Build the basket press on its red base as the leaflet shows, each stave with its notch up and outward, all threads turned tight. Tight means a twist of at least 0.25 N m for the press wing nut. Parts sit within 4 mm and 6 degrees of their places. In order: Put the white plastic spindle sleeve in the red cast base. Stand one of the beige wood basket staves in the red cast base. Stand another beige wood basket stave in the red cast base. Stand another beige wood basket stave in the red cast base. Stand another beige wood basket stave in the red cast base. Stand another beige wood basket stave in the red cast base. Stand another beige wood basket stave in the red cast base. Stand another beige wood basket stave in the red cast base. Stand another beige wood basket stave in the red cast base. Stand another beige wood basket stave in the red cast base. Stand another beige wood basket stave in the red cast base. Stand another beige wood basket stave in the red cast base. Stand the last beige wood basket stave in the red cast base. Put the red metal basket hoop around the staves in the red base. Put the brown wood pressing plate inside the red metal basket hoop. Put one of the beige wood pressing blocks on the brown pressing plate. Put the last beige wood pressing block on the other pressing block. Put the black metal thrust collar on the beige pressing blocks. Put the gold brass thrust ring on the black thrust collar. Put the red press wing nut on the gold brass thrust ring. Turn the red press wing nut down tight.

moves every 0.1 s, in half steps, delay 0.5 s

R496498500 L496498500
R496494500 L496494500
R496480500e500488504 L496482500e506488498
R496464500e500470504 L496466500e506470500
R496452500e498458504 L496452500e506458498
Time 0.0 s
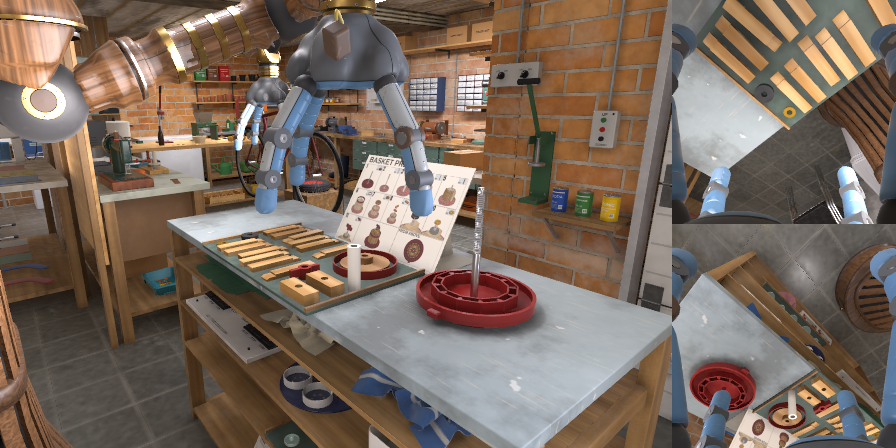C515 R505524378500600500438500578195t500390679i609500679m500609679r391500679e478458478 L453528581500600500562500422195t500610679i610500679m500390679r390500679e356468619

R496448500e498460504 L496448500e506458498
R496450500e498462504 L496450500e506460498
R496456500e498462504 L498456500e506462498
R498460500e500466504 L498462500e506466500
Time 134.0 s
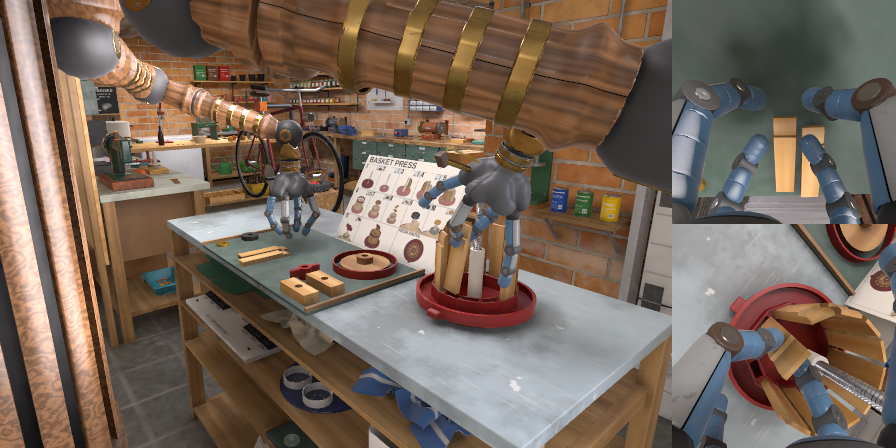C515 R562567460470587538579501561008t500486678i616500677m500514678r385500677e561503331 L466594573500600500598500483055t500537679i537500679m500462679r462500679e368487576

R498502500496500496500 L488512490
R490502508490500490500 L480502488
R484504516486500488500 L478498498
R484508520484500488500 L480500510
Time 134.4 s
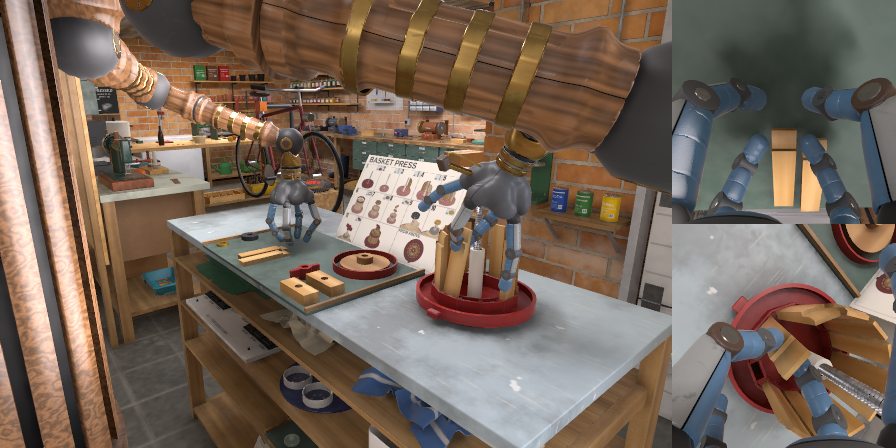C515 R563569460469587537579502562008t500486678i616500677m500514678r385500677e561504332 L467601573500600500599500483055t500537679i537500679m500462679r462500679e370492576

R486512516488500492500 L482500516
R492516508494500496500 L482500520e490504498
R496516500 L482498520e486508496
R498512496 L484498518e490502498
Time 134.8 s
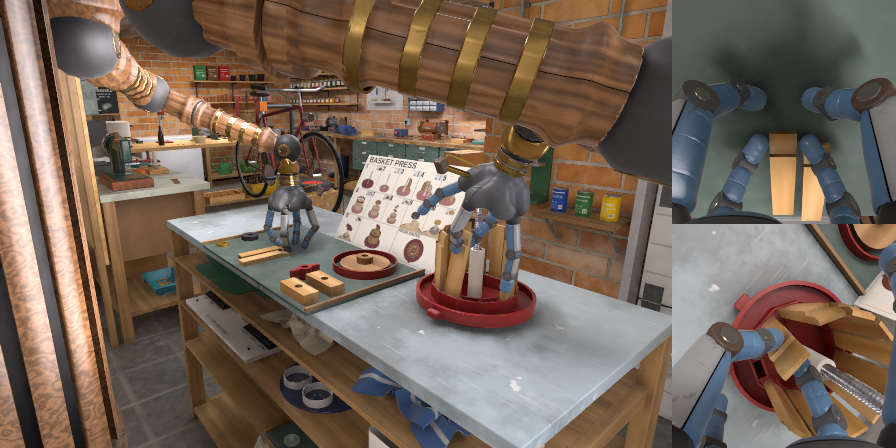C515 R562570461473590533579501562008t500486678i616500677m500514678r385500677e564500336 L464603571500600501599500483055t500537679i537500679m500462679r462500679e367492575

R498506496 L486492516
L488484510
L490476502500498500500
L488472490500496500500
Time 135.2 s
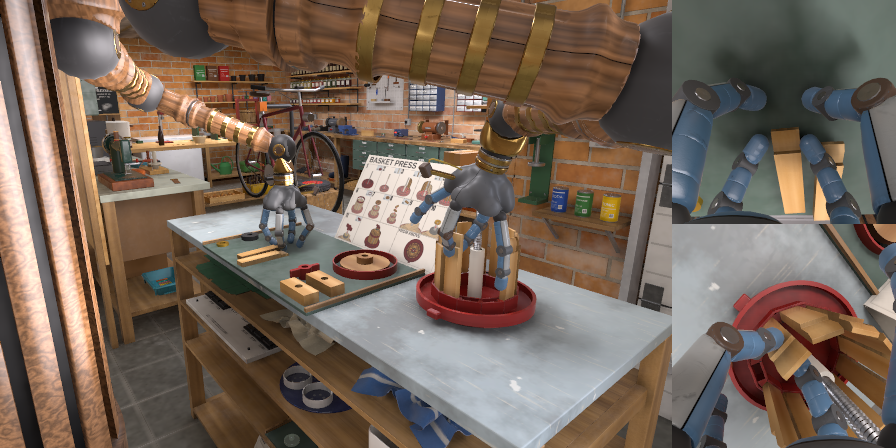C515 R560574464477594526579502562008t500486678i616500677m500514678r385500677e567499342 L461603575501600500599500483055t500537679i537500679m500463679r462500679e363492575

L472474468500488500500
L454480446500480500500
R498500498 L444486436500478500500
L444488436500476500500
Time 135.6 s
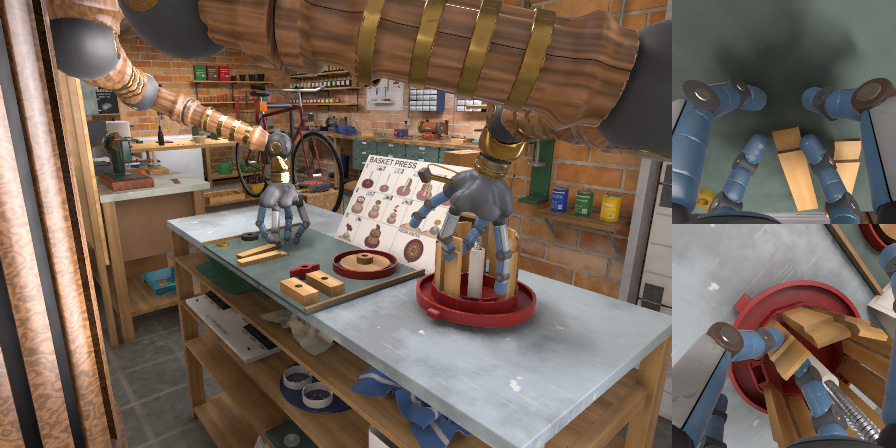C515 R560575464477594526579502562008t500486678i616500677m500514678r385500677e566499341 L458601578501600500599500484055t500537679i537500679m500463679r462500679e360490575

L454490446498480500500e460510484
L466492462498486502500
L482496480
Rm500483490
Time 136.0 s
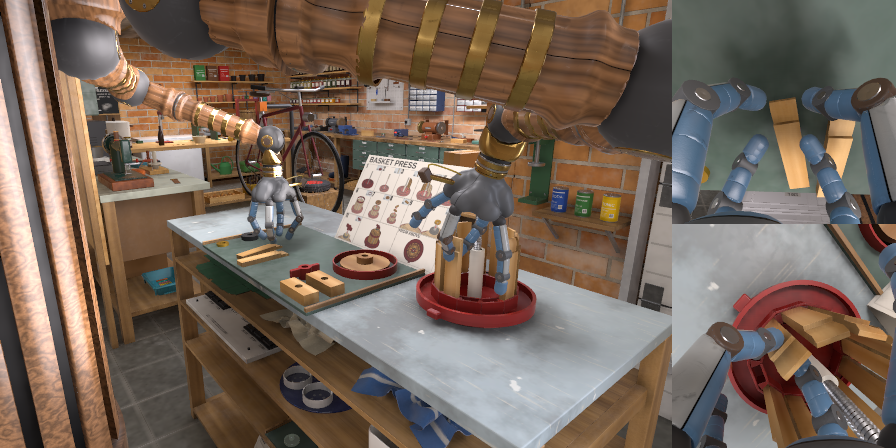C515 R560575464477594526579502562008t500486678i616500677m500514678r385500677e566499341 L449596569501600501600499497055t500537679i537500679m500463679r462500679e351487572

L500500498500500500500
hold
hold
L498514498
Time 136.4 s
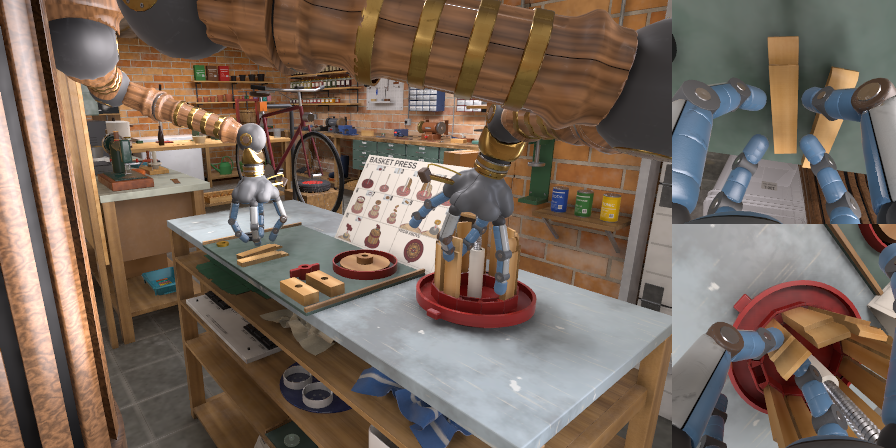C515 R560575464477594526579502562008t500486678i616500677m500514678r385500677e566499342 L441594560501600501600499508055t500537679i537500679m500462679r462500679e343488570

L498530500498500500500
L498534500
L496530500
L496520498
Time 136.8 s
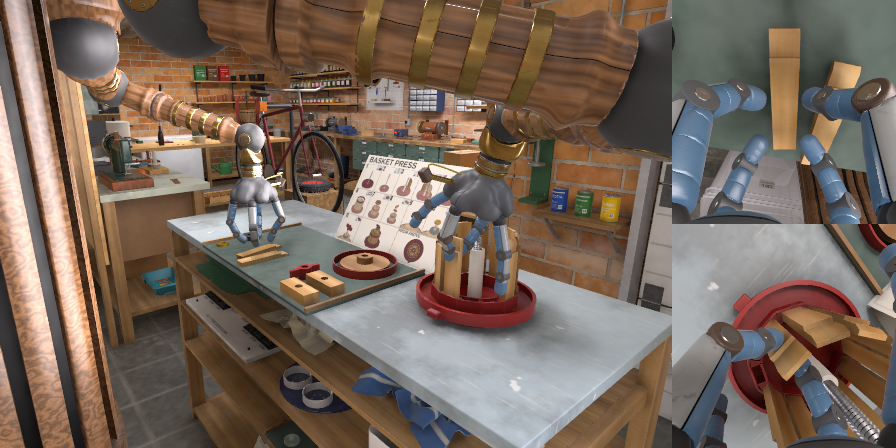C515 R560575464477594526579502562008t500486678i616500677m500514678r385500677e566499342 L441595560501600501600499508055t500537679i537500679m500462679r462500679e343488570

L498512498
L498506498
L500502498
hold
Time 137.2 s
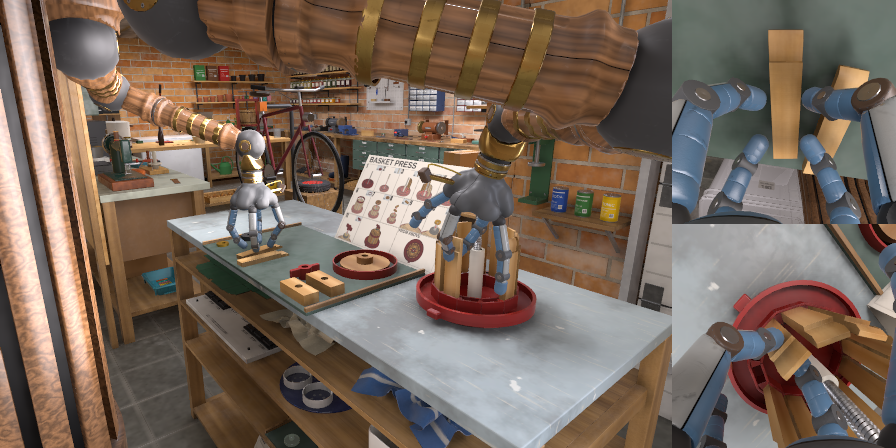C515 R560575464477594526579502562008t500486678i616500677m500514678r385500677e566499342 L441601560500600499600500508055t500537679i537500679m500462679r462500679e344492569

Lt500497500i497500500m500503500r502500500
Lt500491500i492500500m500508500r508500500
Lt500488500i488500500m500512500r511500500
Lt500497500i493500500m500511500r511500500
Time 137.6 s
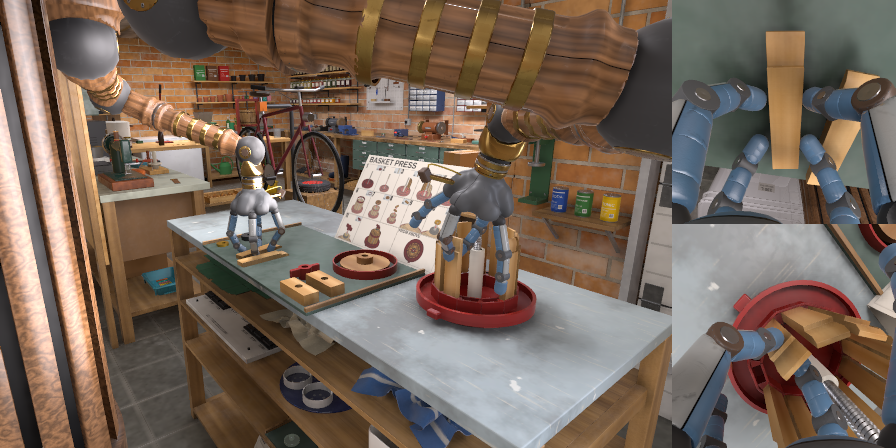C515 R560575464477594526579502562008t500486678i616500677m500514678r385500677e566499342 L441603560500600500600500508055t500537679i537500679m500463679r462500679e344493569

Lt500496497i493501496m500506496r505499497
Lt500491494i486501492m499512492r511498493
Lt500486492i481502489m498517489r515497490
Li483503491m498515492
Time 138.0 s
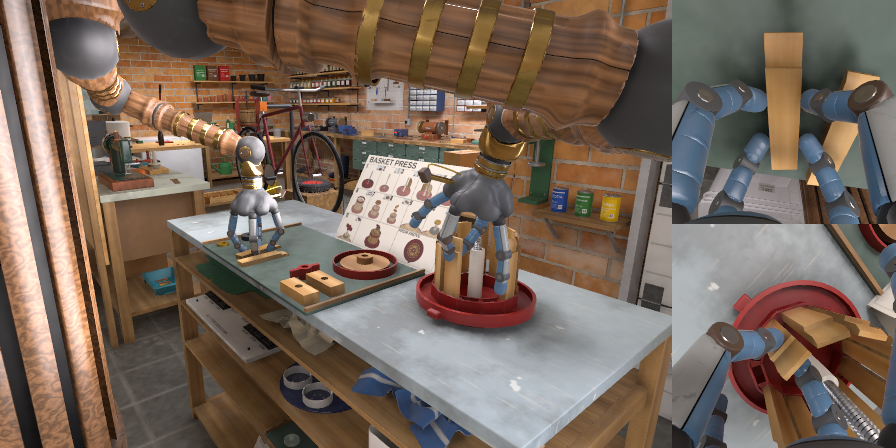C515 R560575464477594526579502562008t500486678i616500677m500514678r385500677e566499342 L441603561501600500600499508046t500532680i533499680m500467680r467500679e344493569

Lt500489495i484506492m496513494r513495493
Li485509493m494512495r511493495
hold
Rt500510495m500487493 L500492498
